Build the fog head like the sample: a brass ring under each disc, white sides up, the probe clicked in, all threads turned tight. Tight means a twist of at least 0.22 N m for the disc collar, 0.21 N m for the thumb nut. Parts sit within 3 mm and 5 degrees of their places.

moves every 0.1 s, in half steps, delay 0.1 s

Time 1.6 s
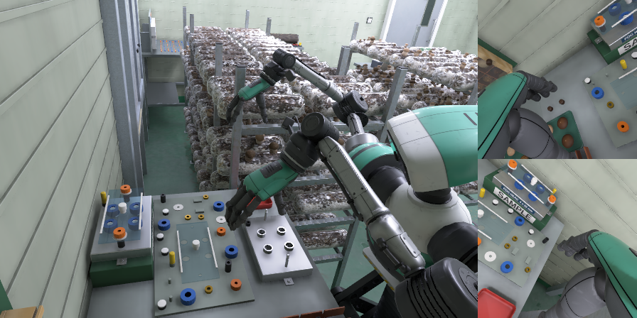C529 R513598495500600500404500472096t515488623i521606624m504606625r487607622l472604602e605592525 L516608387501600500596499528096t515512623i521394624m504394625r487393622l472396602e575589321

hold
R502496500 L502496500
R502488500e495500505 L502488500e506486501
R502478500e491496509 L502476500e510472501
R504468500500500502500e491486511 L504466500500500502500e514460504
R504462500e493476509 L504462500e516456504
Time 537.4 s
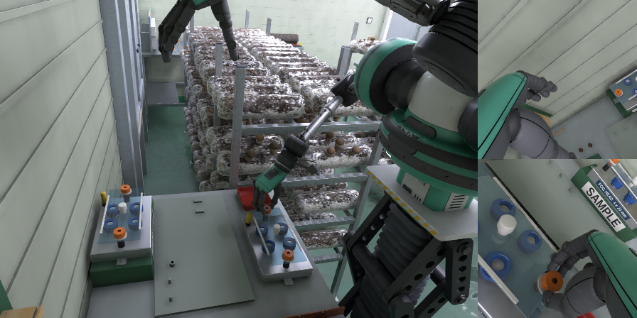C529 R532660460501600501415501447022t514526624i524563625m507563625r490541566l479539560e602579533 L486529396501600500597499522096t515512623i521394624m504394625r487393622l472396602e567510345

Rt504534487i498487495m499487493r500500497
R500498498t505535485i498485494m499486493l501500497
R498498498500506500500t505535485i498484494m499485493r500500497l501500498
R498498498498518500500t505534486r500500497l501501498
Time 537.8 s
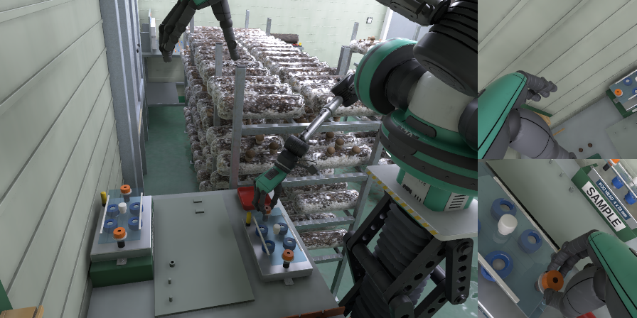C529 R532660460501600501414501450019t514529624i524562625m505562624r490540562l479539556e603579533 L486529396501600500597499522096t515512623i521394624m504394625r487393622l472396602e567510345

R498496498500526500500l500500498
R498498500500528500500r500500497l500500498
R498498500500528502500
R498496502500528502500i497486495m500484493r500501497l500501498
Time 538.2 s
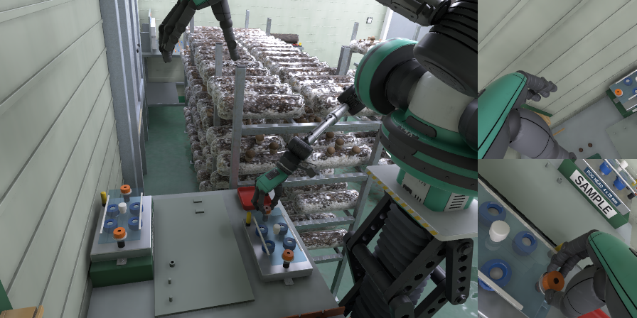C529 R533660460501600500406501465018t511529624i524560624m505563625r490540559l479540554e611587528 L486529396501600500597499522096t515512623i521394624m504394625r487393622l472396602e567510345

R498498502500528500500
R496498501500528500500t509532487i497487496r500501498l500501498
R498498502502524500500
R498498504502518500500t511531488i498489496m500485493r499501498l500501499
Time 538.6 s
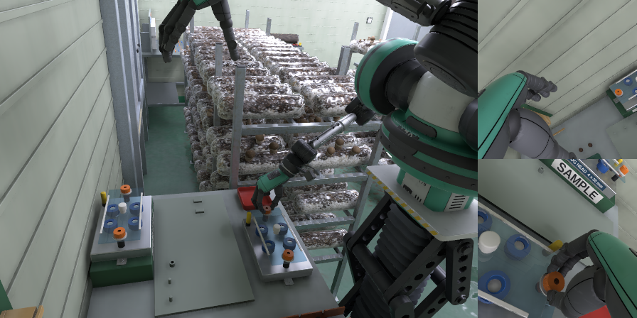C529 R533660460501600500401501483018t510529624i523560625m506563625r490541557l478541552e617594522 L486529396501600500597499522096t515512623i521394624m504394625r487393622l472396602e567510345

R498498504500512500500t511529489l500501499
R498498504500510500500t511528490i498490496m499486494r499501499
R498498502500510500500t510527490i498491496
R498498502502510500500t510526491m499487495r500501500
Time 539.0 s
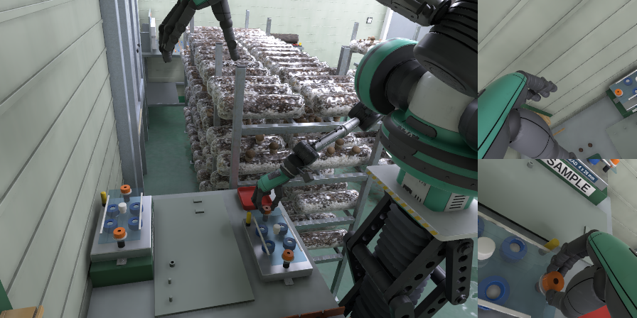C529 R532660460501600499400501492018t511528624i524560625m506563625r490542556l478542551e619597519 L486529396501600500597499522096t515512623i521394624m504394625r487393622l472396602e567510345

R498498502502514500500t511526491
R498498502500522500500
R498498502500526500500t510528490i498489496m499486494e511524473
R498498502500528500500
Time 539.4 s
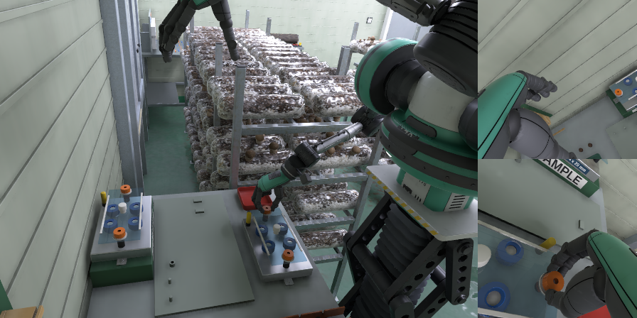C529 R532660460501600499400501506018t511529624i524560624m507563625r490543556l478542551e621600515 L486529396501600500597499522096t515512623i521394624m504394625r487393622l472396602e567510345

R498498502500524500500
R500498502500518500500t512529489m499485493
R500498504502514500500
R500498504500512500500
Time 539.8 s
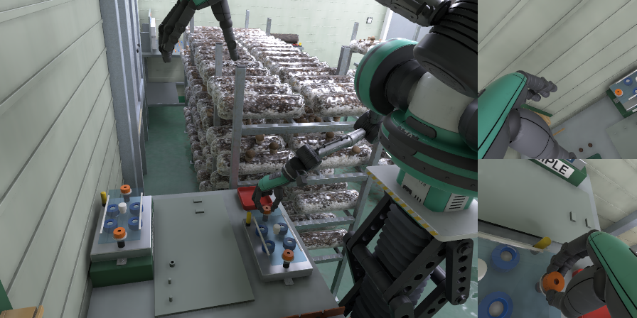C529 R532660460500600499401501517018t511529624i524559624m507564625r490543556l478542551e623604510 L485529396501600500597499522096t515512623i521394624m504394625r487393622l472396602e567510345

R500498504500510500500
R500498504500510498500t513528489
R500498504500512498500
R500498502500512500500
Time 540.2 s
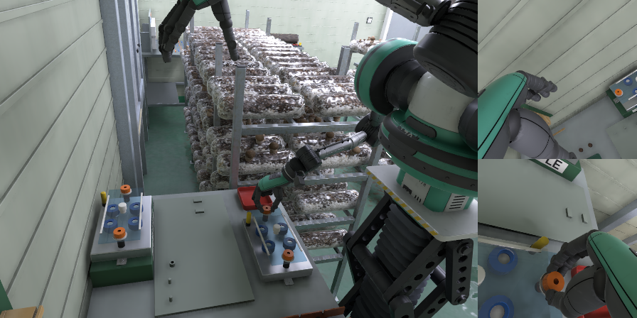C529 R532660460501600499403501523018t512529624i524560624m507564625r490543556l478542551e623606508 L485529396501600500597499522096t515512623i521394624m504394625r487393622l472396602e567510345

R500498502502510500500
R500498502502510500500t513529488
R500498502500510500500
R500498502500512500500
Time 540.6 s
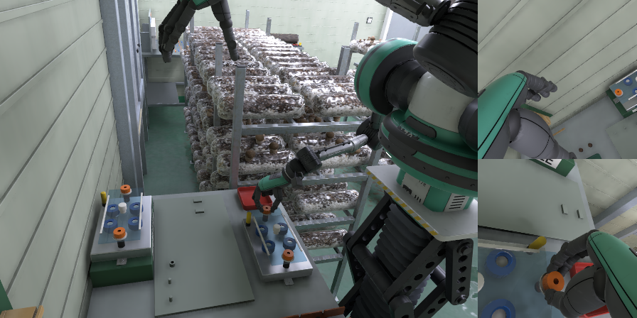C529 R532660460501600499405501530018t514529624i524560625m507564625r490543556l478542551e624607505 L486529396501600500597499522096t515512623i521394624m504394625r487393622l472396602e567510345

R500498502500512500500
R500498502500510500500t512530488i497489496m498484493
R500498502500510500500
R500498502500512500500
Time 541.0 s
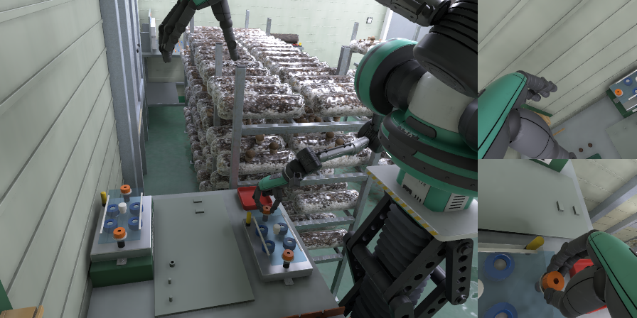C529 R532660460501600499407501536018t514529624i524560625m506564625r490543556l478542551e625609502 L485529396501600500597499522096t515512623i521394624m504394625r487393622l472396602e567510345

R500500500500498500500
hold
hold
hold
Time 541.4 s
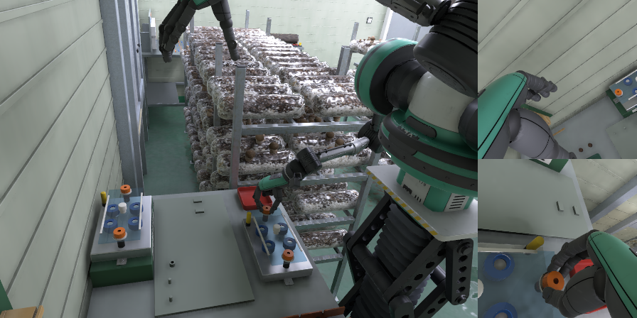C529 R532660460500600499406501534018t516529624i523561625m505563625r490543556l478542551e625609503 L486529396501600500597499522096t515512623i521394624m504394625r487393622l472396602e567510345

Rt508530488i498488495
Rt506523492i498491497m501488495
R500500500500500500500t502508498i499497499m500496498
R500500500500492500500t500499500i500501500m499500500
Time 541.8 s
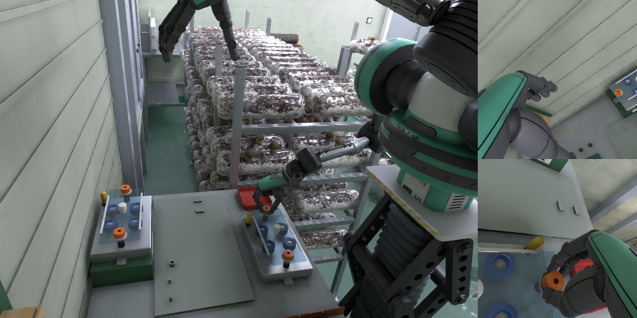C529 R532660460501600499406501534019t516529624i523561625m505563625r490543556l478542551e625608503 L486529396501600500597499522096t515512623i521394624m504394625r487393622l472396602e567510345

R500500500500466500500t501499500i500501500m499501500
R500500500500438500500t501499500i500502500m500502500
R500500500500422500500t501498500i500502500m500503500e457424603
R500500500500424500500t500495500i500506500m500505500r500499501l500499501
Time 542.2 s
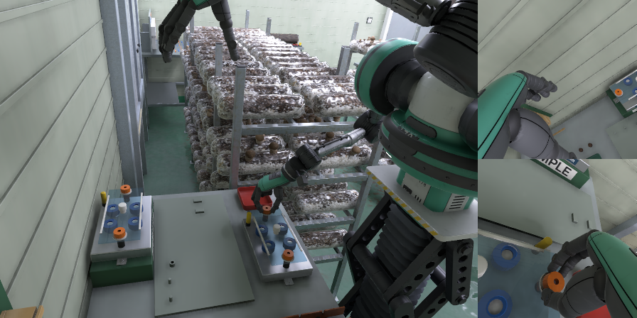C529 R532660460501600500400501497024t517526624i523564625m505566625r490543556l478542551e620599517 L486529396501600500597499522096t515512623i521394624m504394625r487393622l472396602e567510345

R500500500500452500500t498494500i500507500m501505500r500500503l500500503
R500498500498482500500t498496500m501504500r500499504l500499504
Rt498499500m501502500r500498507l501497504
Rt499501500m501501500l501498505
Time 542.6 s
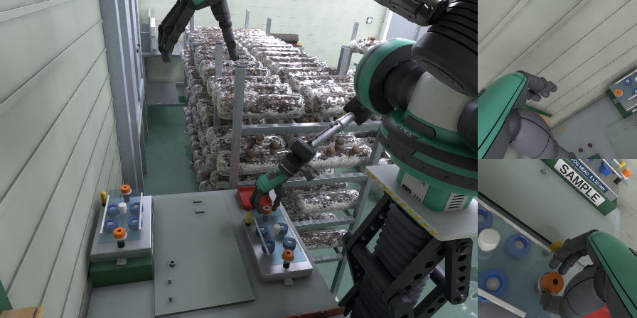C529 R532660460501600500403501476035t515521624i523570625m505571625r490541561l478540555e615592524 L485529396501600500597499522096t515512623i521394624m504394625r487393622l472396602e567510345

Ri500501500r500499505
R500500500r500500502
R500500502t500506500i500496500m500494500r500500502l500500502
Rt500511500i500490500m500489500
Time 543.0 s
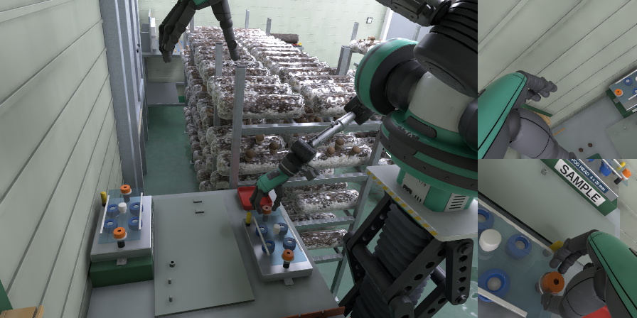C529 R532660460501600500403501476029t515525624i523569625m506568625r490540566l478539559e615592524 L485529396501600500597499522096t515512623i521394624m504394625r487393622l472396602e567510345

R500498502t500508500i500492500m500493500
R500498502t501508498i500498499m500498498r500500499l501500499
Rt502520493i499495498m500493496r500500497l501500497
Rt503529488i498490496m499488494
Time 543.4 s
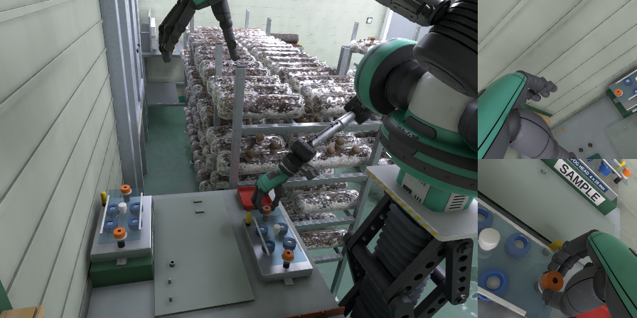C529 R533660460501600500403501476020t516530624i524565625m506564625r490540564l479539558e615591525 L486529396501600500597499522096t515512623i521394624m504394625r487393622l472396602e567510345

Rt502523491i498491497m500490495r500500497l501500497
Rt502525490i498489496m500488495r500500497
R496496500500506502500t503528488i498487495m500487494l501501498
R496496500500518500500t503530487m499486494r500500497l500500498
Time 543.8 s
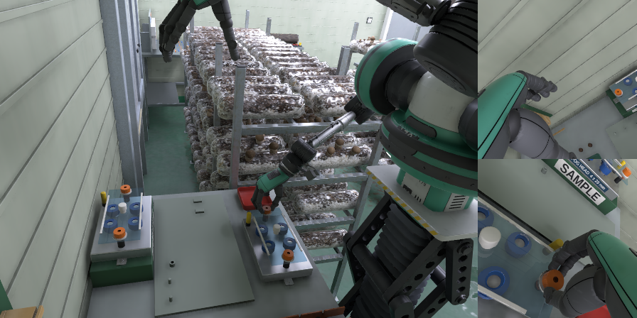C529 R533660460501600499402501479019t515530624i523564624m506564624r490540561l479540555e616592524 L486529396501600500597499522096t515512623i521394624m504394625r487393622l472396602e567510345

R498496500500526500500l500500498
R498496502500528500500r500501497l500500498
R496496501500528500500l500501498
R496496501502528500500
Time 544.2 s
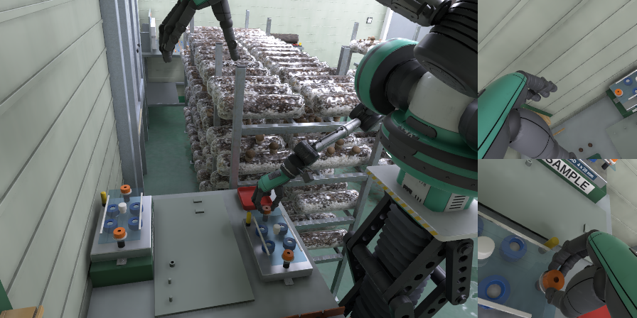C529 R533660460501600499400501498018t511531623i523564624m506564624r490541558l479540552e620598518 L486529396501600500597499522096t515512623i521394624m504394625r487393622l472396602e567510345

R496496501502528502500t508529488r500501498l500501499
R496496503500528502500
R496496503500528500500e508524469
R496496503500530500500t511530488r499501499l500501499
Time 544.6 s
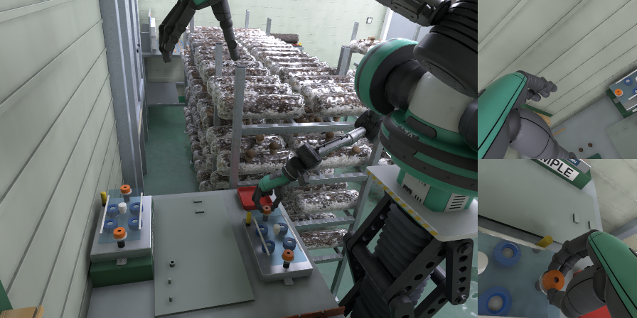C529 R533660460501600499401501517018t509531623i523563624m506564624r490542557l478541552e623603511 L486529396501600500597499522096t515512623i521394624m504394625r487393622l472396602e567510345

R496496503500526500500
R496496503500518500500t513530488i498489497r500501499
R498496504502514500500t514530487
R498496504502512500500
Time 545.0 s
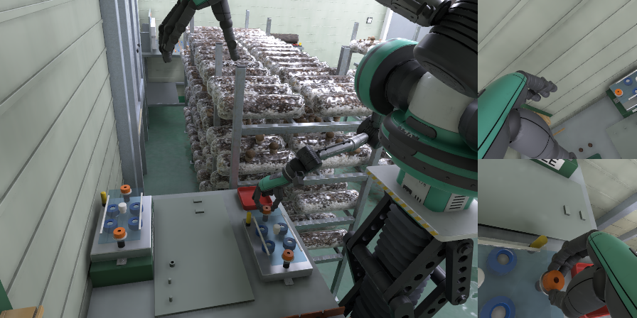C529 R533660460501600499404501527017t508531623i524562624m506564624r490542556l478542551e625607506 L486529396501600500597499522096t515512623i521394624m504394625r487393622l472396602e567510345

R498496504500512500500t516530487
R498496504500512500500
R500500500500498500500t517531486i498490496
hold
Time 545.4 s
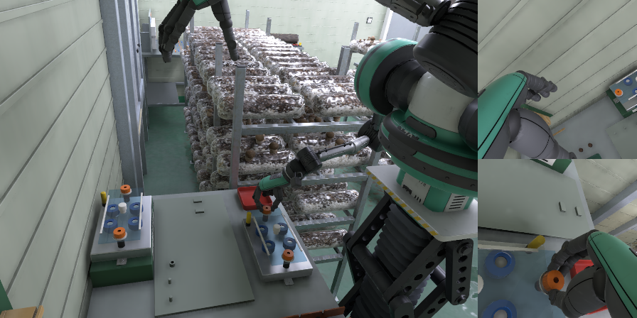C529 R533660460501600499404501529017t509531623i524563624m506564624r490543556l478542551e625607504 L486529396501600500597499522096t515512623i521394624m504394625r487393622l472396602e567510345

Rt518531486i498489496
hold
hold
Rt512522492i498491497m499490496
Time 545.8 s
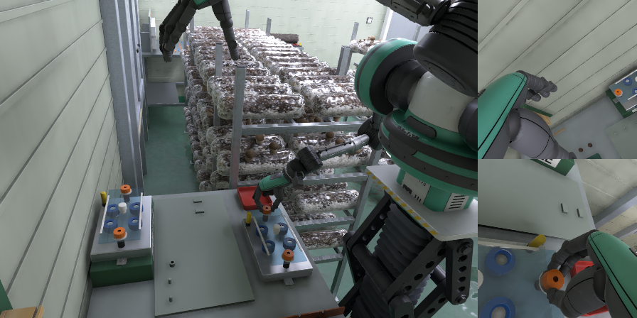C529 R533660460501600499404501528018t511531623i524563624m506564624r490543556l478542551e625607505 L486529396501600500597499522096t515512623i521394624m504394625r487393622l472396602e567510345

Rt504507498i499497499m500497499
Rt500499500i500501500m500501500
Rt500499500i500502500
Rt501499500i500503500m500502500
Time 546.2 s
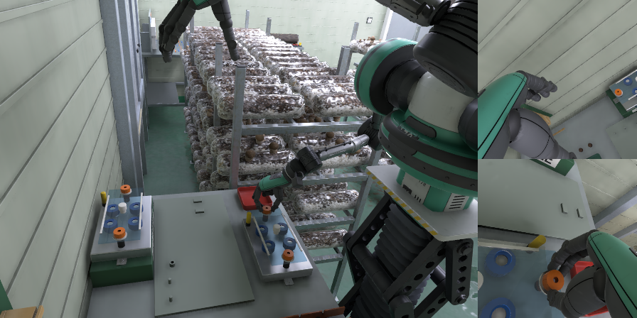C529 R533660460501600499404501529022t509528623i524564624m506565624r490543556l478542551e625607505 L486529396501600500597499522096t515512623i521394624m504394625r487393622l472396602e567510345

Rt502499500i500503500m500503500
Rt503493500i500507500m500507500r500499502l500499501
R500498500t505486500i500512501m500512500r500499504l500498504
Rt505482500i500517501m500516500r500497505l501497504
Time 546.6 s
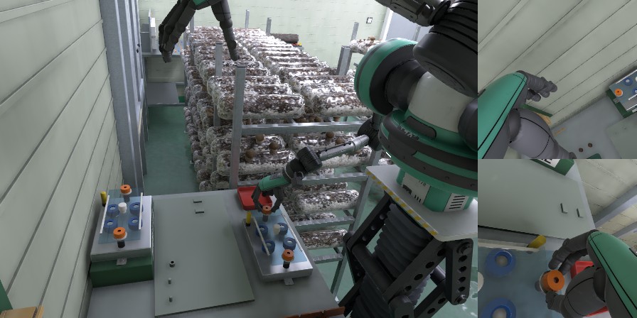C529 R533660460501600499404501529036t512522623i524572624m506573625r490542558l478541552e625607505 L486529396501600500597499522096t515512623i521394624m504394625r487393622l472396602e567510345

Rt503482501i500519501m500518501r500499506l501499505
Ri499512501m500511501
Ri499505500r500501503l500500503
Rt500499500r500500502
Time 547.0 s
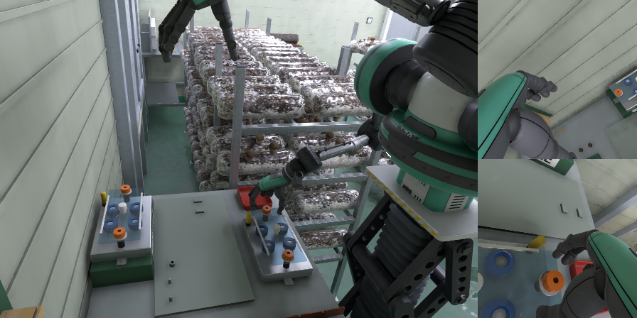C529 R533660460501600499404501529070t515504624i524589626m506589626r490541564l479539558e625607505 L486529396501600500597499522096t515512623i521394624m504394625r487393622l472396602e567510345

Rr500500502l500500502
hold
Rr500500501
R500496500
R500484500
R500470498
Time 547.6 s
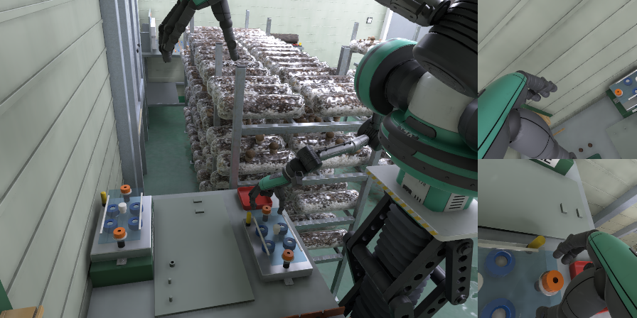C529 R533659460501600499404501529070t515504624i523589625m506589626r490540566l478539559e625607505 L486529396501600500597499522096t515512623i521394624m504394625r487393622l472396602e567510345

R496458487
R489446474502500500500
R483438458
R478436447
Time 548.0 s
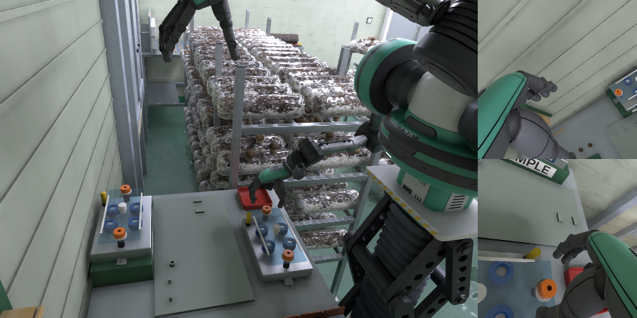C529 R531648455501600500404501529070t515504624i523589625m506589626r490540566l478539559e620611502 L486529396501600500597499522096t515512623i521394624m504394625r487393622l472396602e567510345

R476442447
R480452453
R484466464
R489480474
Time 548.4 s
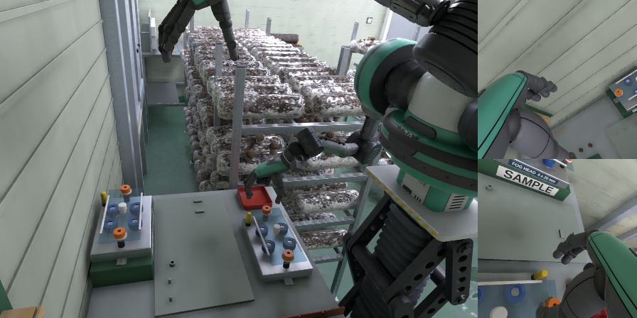C529 R526638445501600500404501529070t515504624i523589625m506589626r490540566l478539559e610617493 L485529396501600500597499522096t515512623i521394624m504394625r487393622l472396602e567510345

R496490487
hold
hold
hold
R500500500502500500500
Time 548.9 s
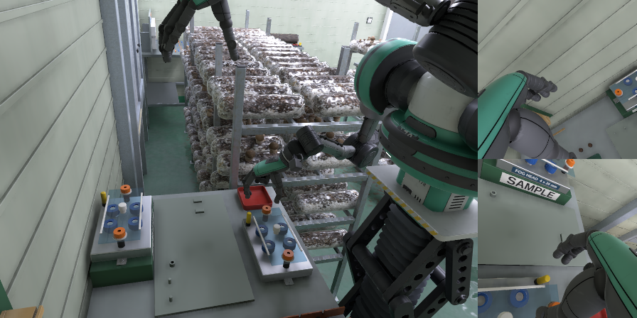C529 R526637444501600500404501529070t515504624i523589625m506589626r490540566l478539559e608617491 L486529396501600500597499522096t515512623i521394624m504394625r487393622l472396602e567510345

hold
hold
hold
hold
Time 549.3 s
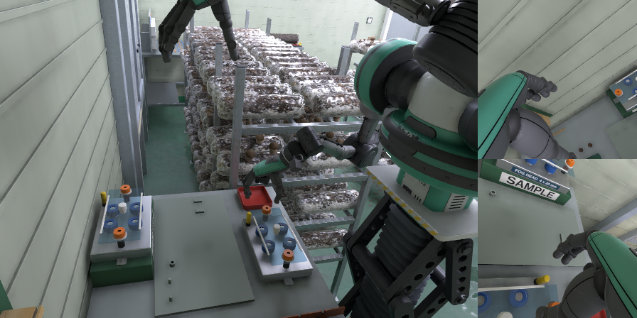C529 R526637444501600501404500529070t515504624i523589625m506589626r490540566l478539559e608617491 L485529396501600500597499522096t515512623i521394624m504394625r487393622l472396602e567510345

hold
hold
hold
hold
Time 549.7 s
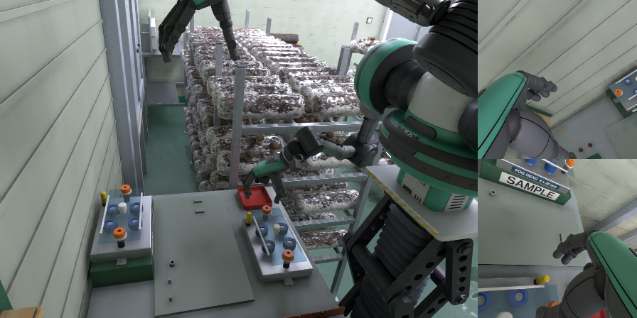C529 R526637444501600501404500529070t515504624i523589625m506589626r490540566l478539559e608617491 L486529396501600500597499522096t515512623i521394624m504394625r487393622l472396602e567510345

hold
hold
hold
hold
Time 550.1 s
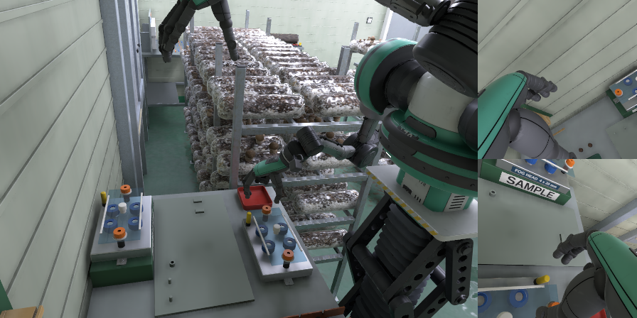C529 R526637444501600501404500529070t515504624i523589625m506589626r490540566l478539559e608617491 L485529396501600500597499522096t515512623i521394624m504394625r487393622l472396602e567510345

done
